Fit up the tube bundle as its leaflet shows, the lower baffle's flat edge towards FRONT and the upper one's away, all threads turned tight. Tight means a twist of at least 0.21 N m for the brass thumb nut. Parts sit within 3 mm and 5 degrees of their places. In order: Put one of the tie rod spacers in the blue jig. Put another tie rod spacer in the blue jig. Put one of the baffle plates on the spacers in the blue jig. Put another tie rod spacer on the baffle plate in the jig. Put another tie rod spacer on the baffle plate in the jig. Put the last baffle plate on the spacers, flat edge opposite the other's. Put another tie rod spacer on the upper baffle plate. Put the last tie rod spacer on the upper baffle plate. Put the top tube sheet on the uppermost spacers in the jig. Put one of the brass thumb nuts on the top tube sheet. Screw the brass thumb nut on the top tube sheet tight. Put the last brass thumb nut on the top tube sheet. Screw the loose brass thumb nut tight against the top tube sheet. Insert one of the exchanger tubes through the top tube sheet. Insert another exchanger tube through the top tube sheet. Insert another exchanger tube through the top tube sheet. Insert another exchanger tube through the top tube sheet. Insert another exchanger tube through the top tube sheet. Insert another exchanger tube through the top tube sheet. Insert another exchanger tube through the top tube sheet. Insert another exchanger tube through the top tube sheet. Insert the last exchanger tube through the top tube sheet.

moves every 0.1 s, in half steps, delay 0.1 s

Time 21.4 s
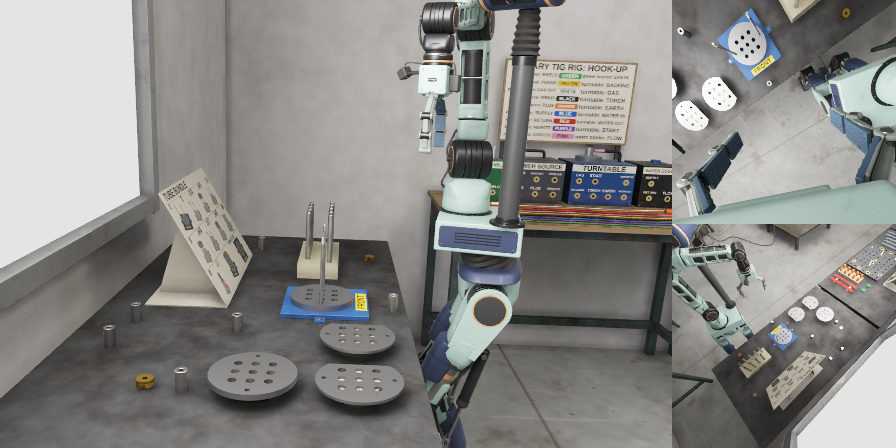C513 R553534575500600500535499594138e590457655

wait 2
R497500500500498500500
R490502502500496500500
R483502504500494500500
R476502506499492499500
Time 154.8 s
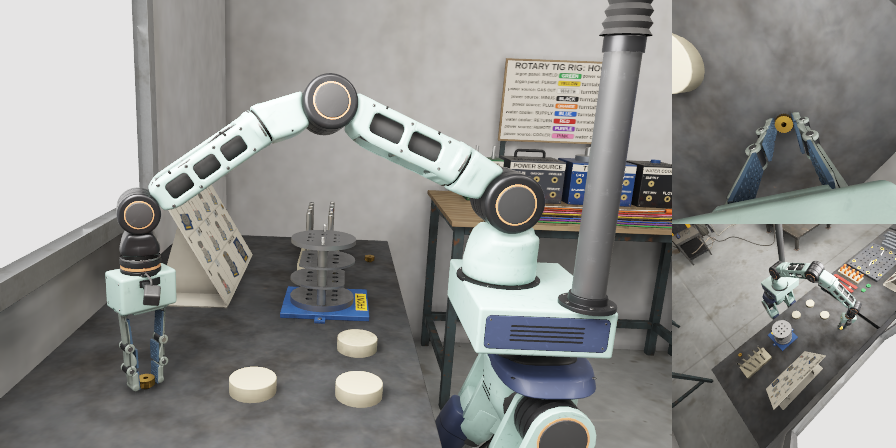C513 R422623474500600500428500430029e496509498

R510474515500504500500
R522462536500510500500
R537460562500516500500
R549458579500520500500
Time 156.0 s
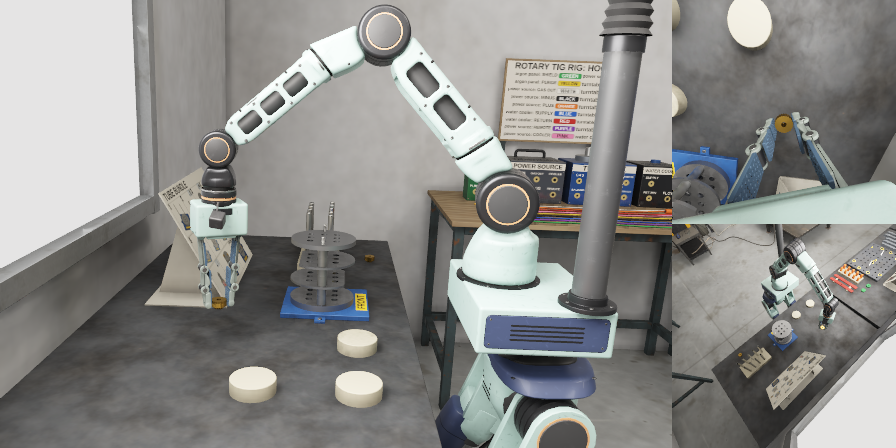C513 R449599516499600500407499462029e524476518

R552458587502522498500
R552458587500522498500
R554458586500522498500
R554458586500522498500
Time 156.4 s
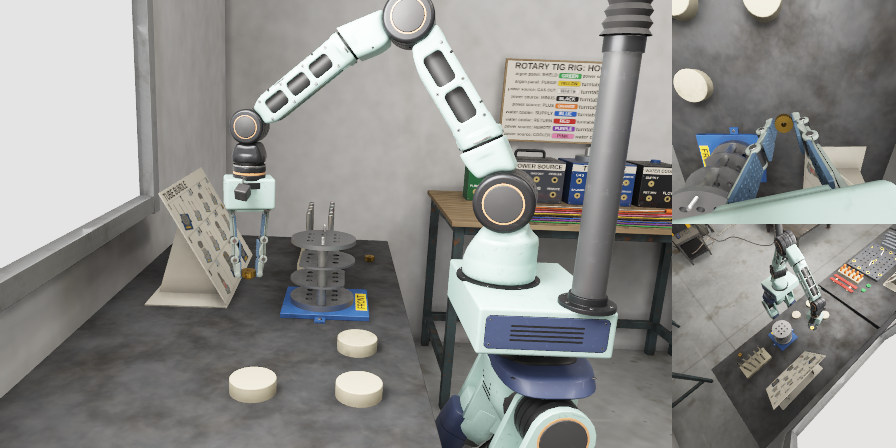C513 R460589535499600500402499478029e535469522

R552458585500522500500
R554458585502522500500
R552458587502522498500
R552458585500522498500
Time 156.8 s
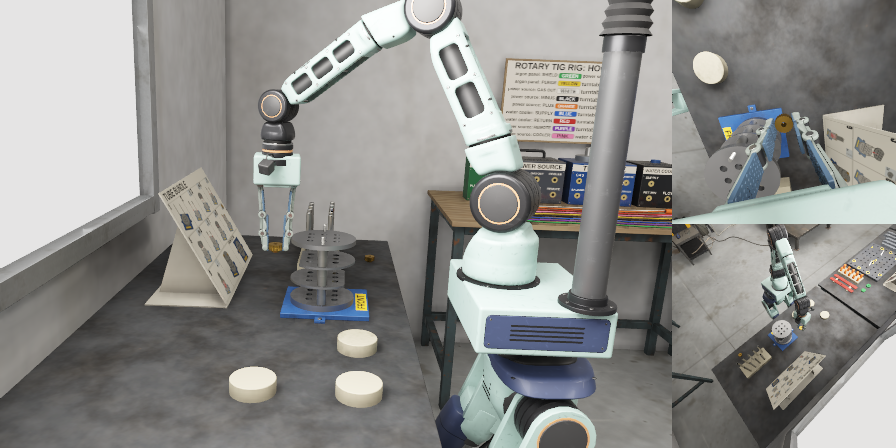C513 R472580554499600500400499495029e544465524

R552458587500522500500
R552458587500522500500
R554456586502522498500
R549462581502524498500
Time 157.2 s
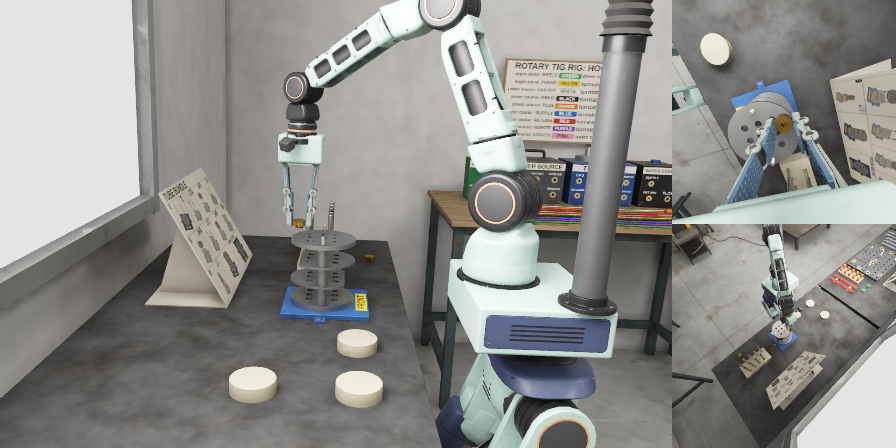C513 R484571573499600500401499511029e551464526

R542468570500526500500
R535488560500522500500
R532516553
R522532538
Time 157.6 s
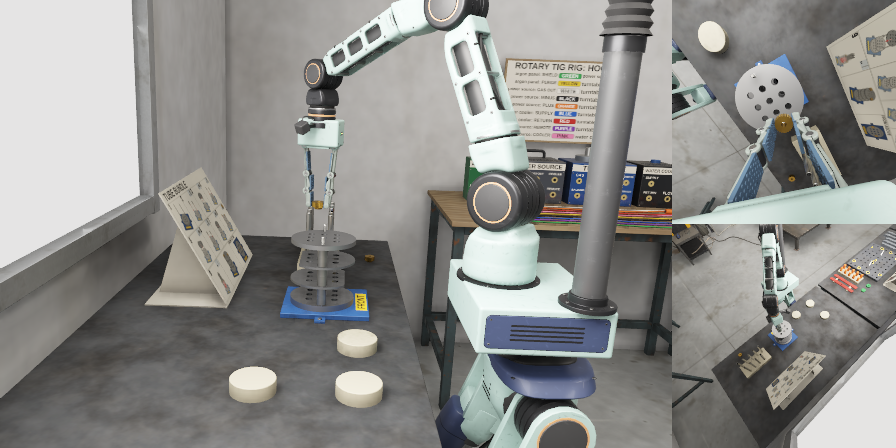C513 R493566587500600500404500527029e552464530

R512534519
R503526506
R500516502
R500510502
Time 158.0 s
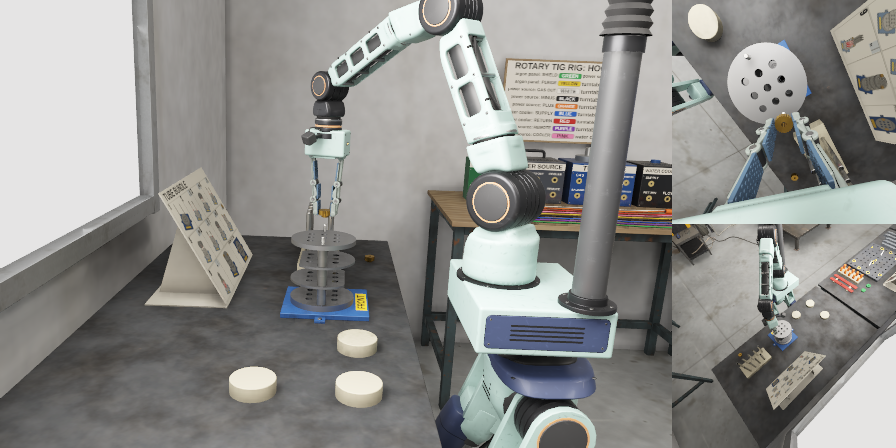C513 R495573591500600500404500527029e550466532

hold
R500502498
hold
hold
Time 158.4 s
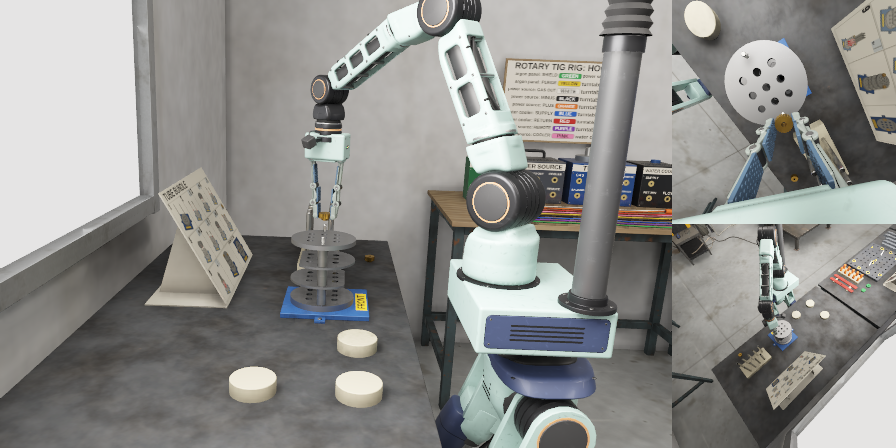C513 R495574591500600500404500527029e550466533

hold
R502502500
R502506498
R502508498
R500510498
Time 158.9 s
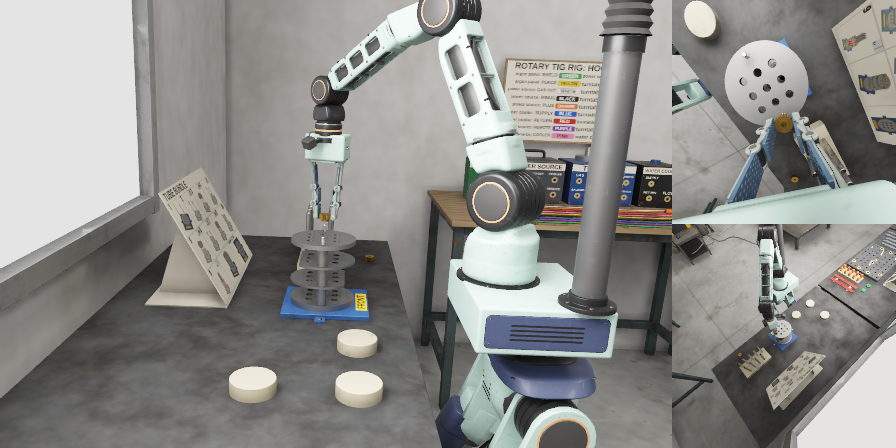C513 R495575591500600500404500527029e550466533

R500510500
R500510500
R500510500
R500510500
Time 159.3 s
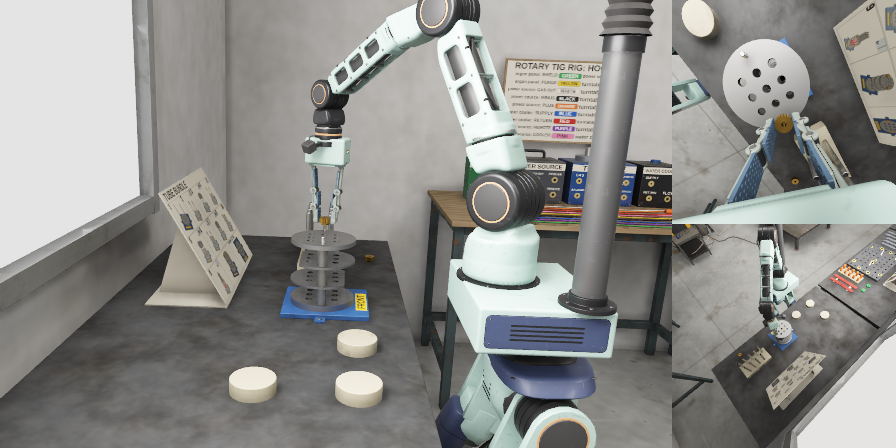C513 R495577591500600500404500527029e549466533

R500510500
R500510500
R500508500
hold
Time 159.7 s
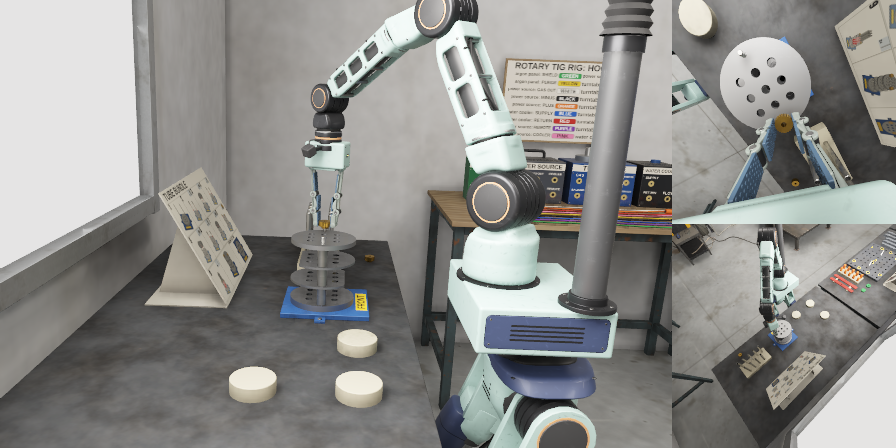C513 R495579591500600500404500527029e549467534

hold
hold
R500500500500542500500
R500500500500586500500
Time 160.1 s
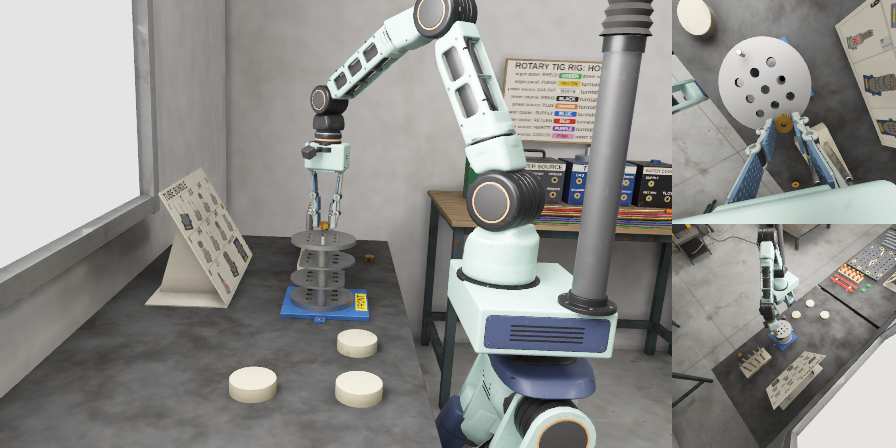C513 R495579591500600500408500538029e548467534

R500500500500602500500
R500500500500602500500
R500500500500602500500
R500500500500602500500
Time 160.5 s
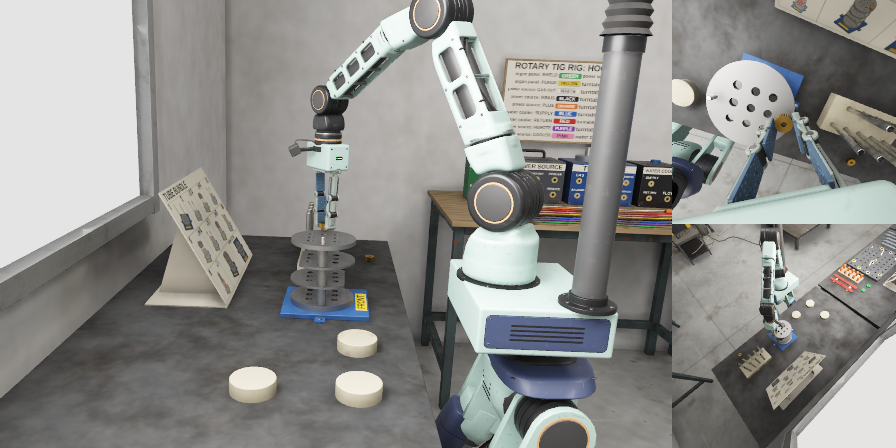C513 R495579591500600500460500591029e546467531

R500500500500602500500
R500502500500602502500e482502484
R500502500500602502500
R498502500498602500500
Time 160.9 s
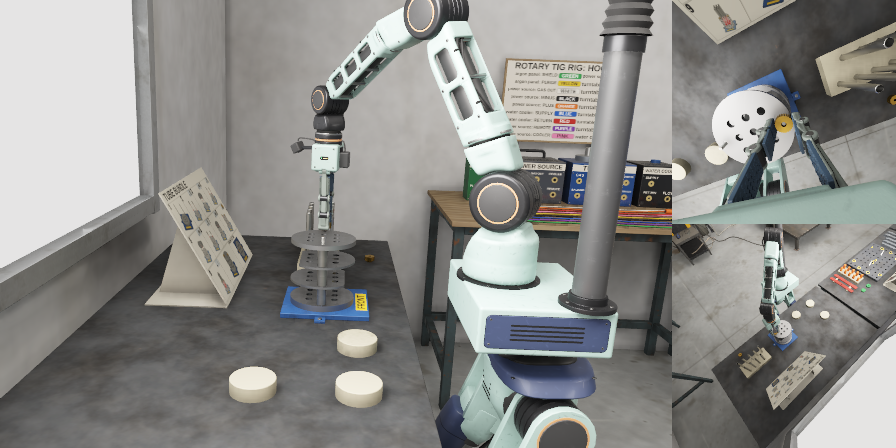C513 R495579591500600501534499594029e543467528

R498502500498602500500
R500502500498602500500
R500502502498602500500
R500504502498602500500
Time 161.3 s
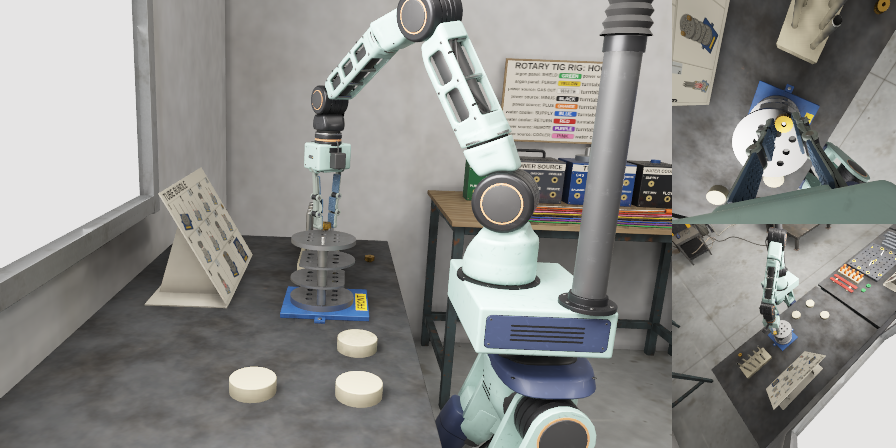C513 R495579591500600500589499545029e539468526

R500504502500602502500
R500504502500602502500
R500504502498602500500
R500504502498602500500
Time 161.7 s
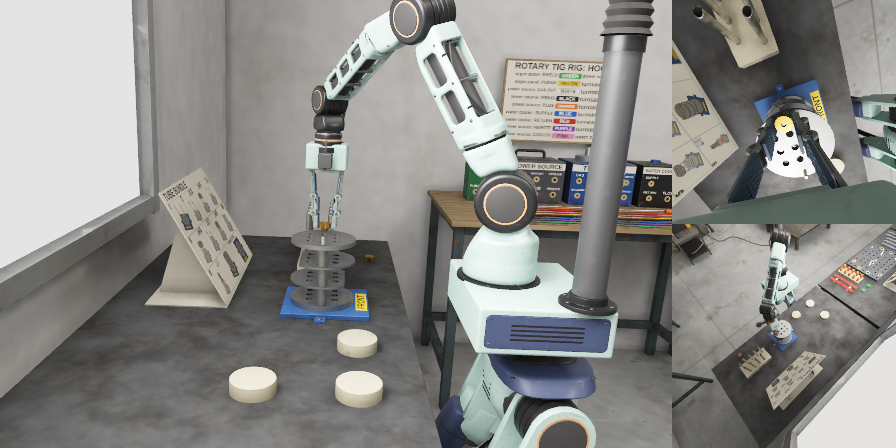C513 R495579591500600500596500470029e535469523

R500504502500602500500
R500506500500602500500
R500506502500602500500e471514479
R500506502500602498500
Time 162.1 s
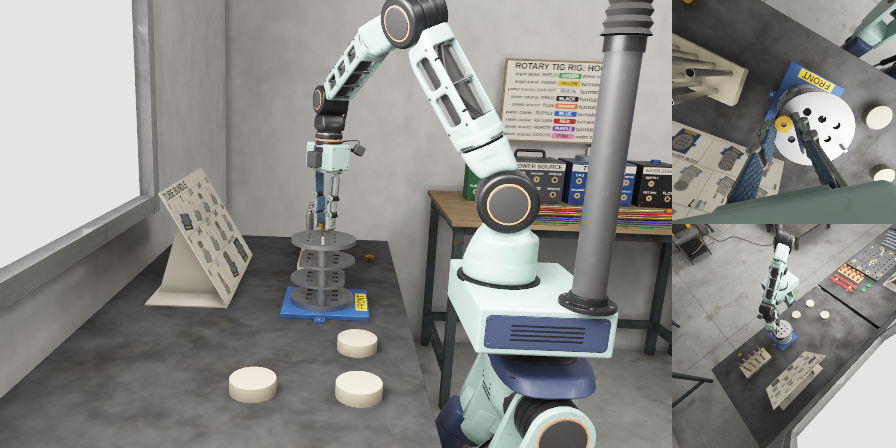C513 R495579591499600500548501412029e531471519

R500506500498602498500
R500506500498602500500
R500506500498602500500
R500506500498596498500
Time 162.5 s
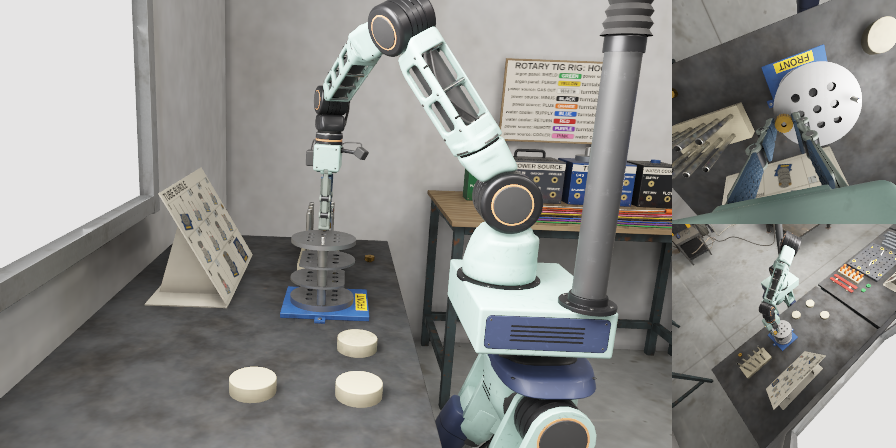C513 R495579591499600501474501403029e525474515

R500506500498558498500
R500506500498522498500
hold
hold
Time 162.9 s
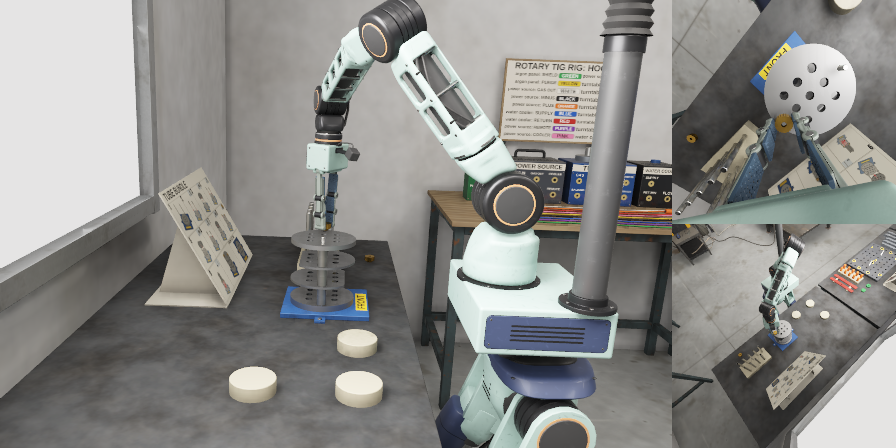C513 R495579591500600501449501414029e522476513

R500500500500500500500
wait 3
R500504500500454500510
R500506500500408500500
R502504500500392502500
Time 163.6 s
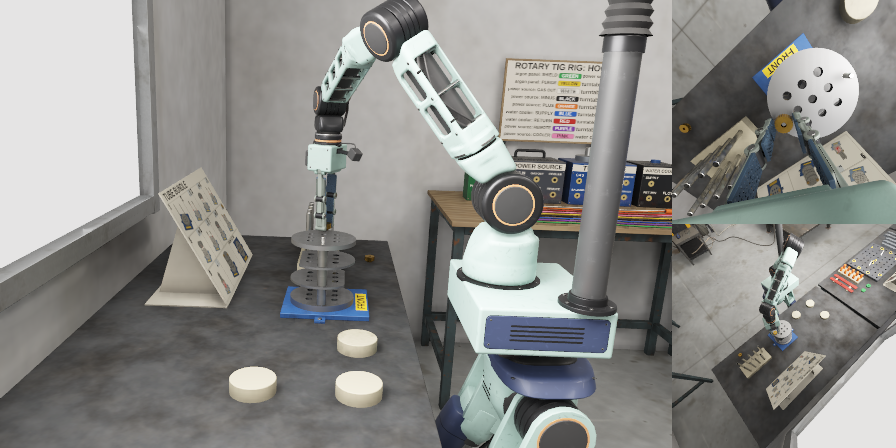C513 R495580591500600501480501402039e525474515

R500500500500392502500
R500500500502392500500
R500500502502394500500
R500500500500392500500
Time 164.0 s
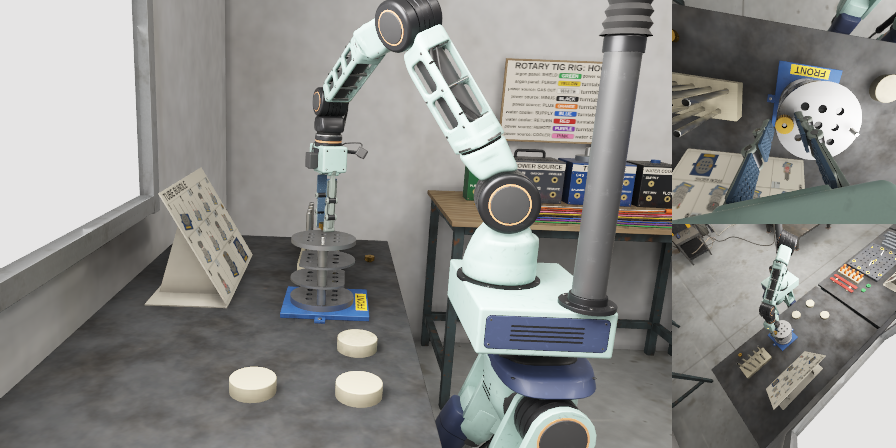C513 R495581591500600501557500418039e531471520

R500498500500392500500
R500500500502394500500
R500500500502394502500
R500500500500392500500
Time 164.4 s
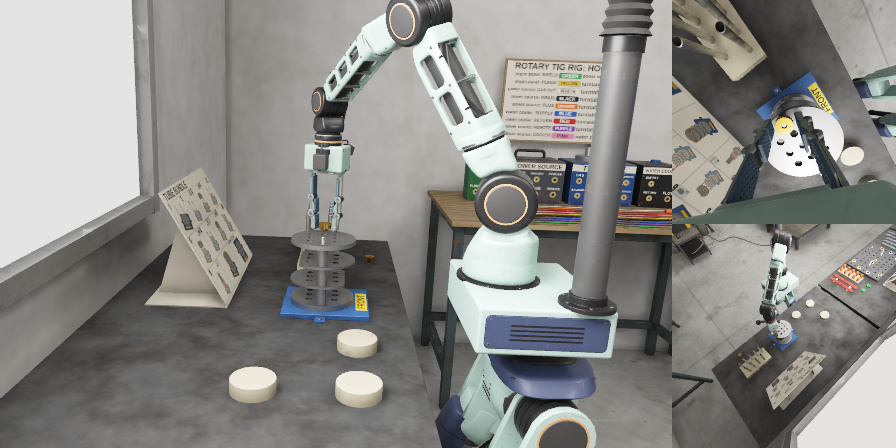C513 R495580591500600501599500484039e536469523

R500498500500394500500
R500500500500394500500
R502500500500392500500
R500500500500392500500
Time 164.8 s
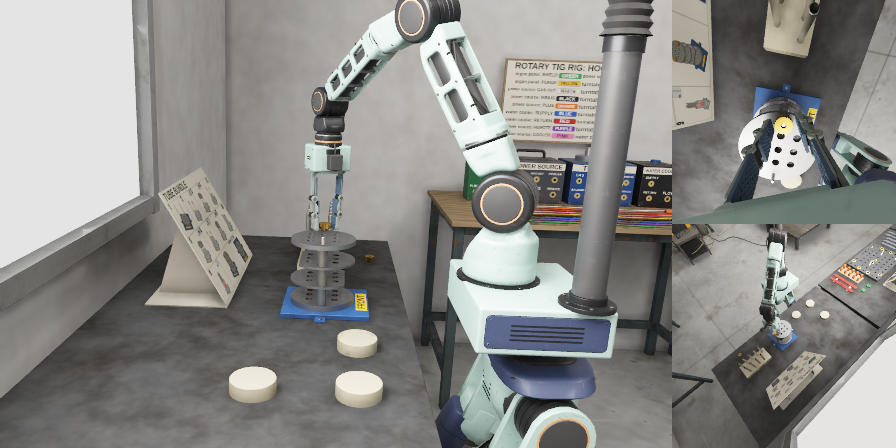C513 R495580591500600500581500559039e540468527

R498500500502392500500
R500500500502392500500
R502500498500394500500
R500500500500394500500
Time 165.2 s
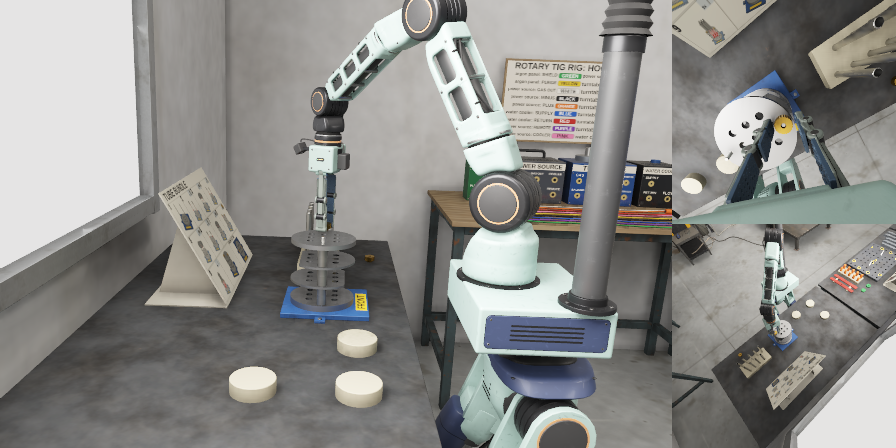C513 R495580591500600501513499599039e544467530

R500500500500392500500
R500498500500392500500
R500498500500394500500
R500500500502392500500
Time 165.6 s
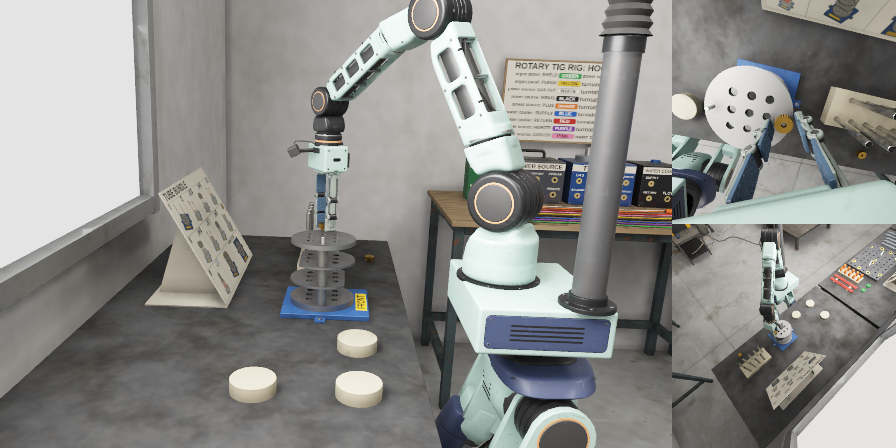C513 R495580591500600500437500578039e546467532

R500500500502394500500
R500500500500394500500
R500500500500400500500
R500502500500438500500
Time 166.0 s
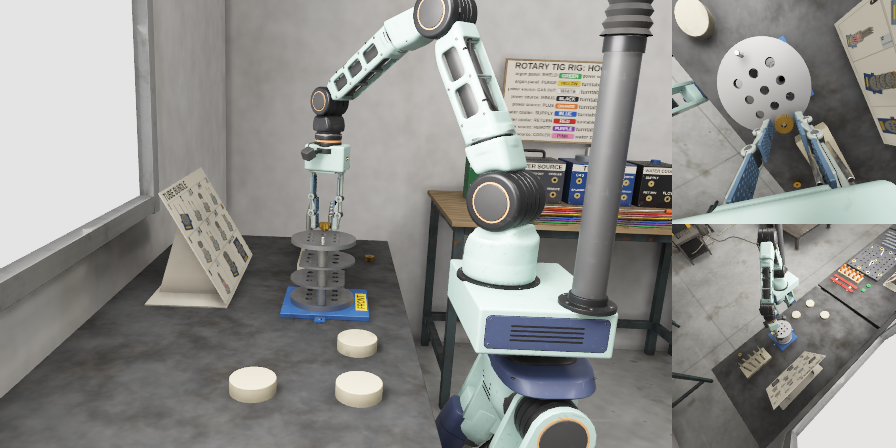C513 R495580591500600501401500512039e549467535

R500500500500476500500
hold
R500500500
hold
hold
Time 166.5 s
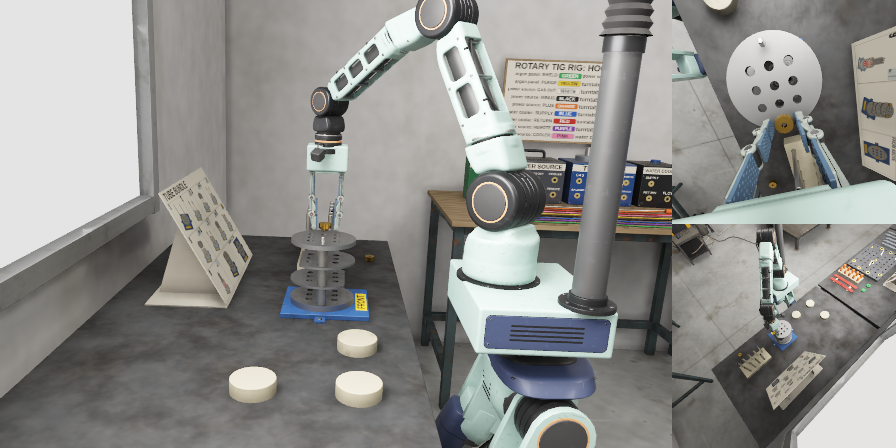C513 R495580591500600500400500501039e549467535

hold
hold
R498500500
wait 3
R502500500500544500461
